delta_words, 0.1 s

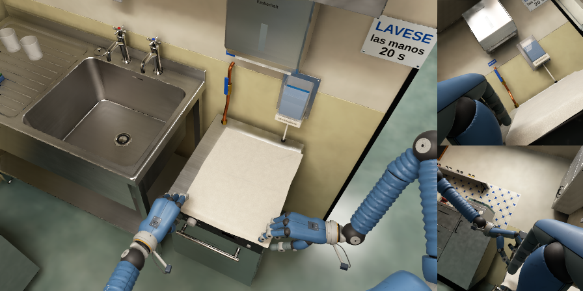R 228 1322 528, -69 72 -1, -71 -67 22, 25, tips 26 40 198, 28 110 200, 11 70 119, -18 65 106. L -120 1327 678, 29 72 63, -30 70 -65, 39, tips 26 -30 198, 26 -119 200, 11 -70 120, -18 -64 106. Camera 1335, 2 80 60, 100 -2 0

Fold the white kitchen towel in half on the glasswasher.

R left 14 down 3 away 1 tipaway 0 open 1t500500500i500500500m500500499r500500500 L right 5 down 8 away 11 tipaway 0 open 1t500500500i500500500m500500500r500500499
